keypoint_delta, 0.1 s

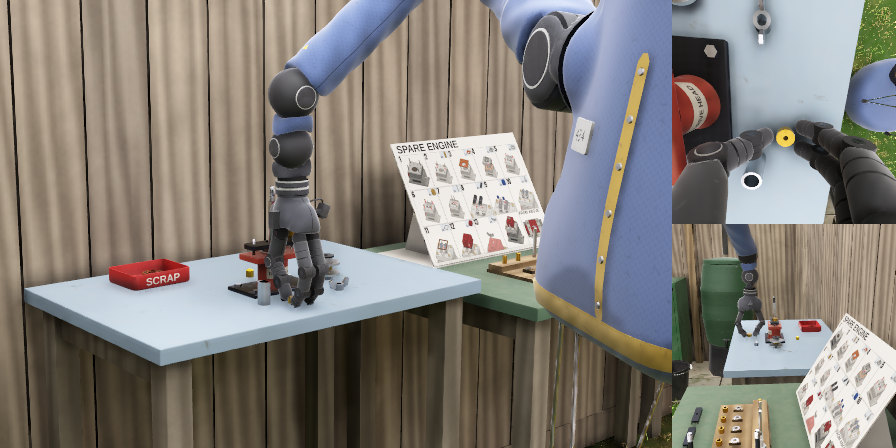R -72 499 1930, 2 100 -3, 64 -3 -77, 27, tips 0 -25 176, 15 24 178, -15 24 178. Base. Camera 1322, 0 19 98, 100 -1 0

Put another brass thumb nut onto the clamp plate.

R500501500507500491494500507t500505500i500494500m500495500 B500500500
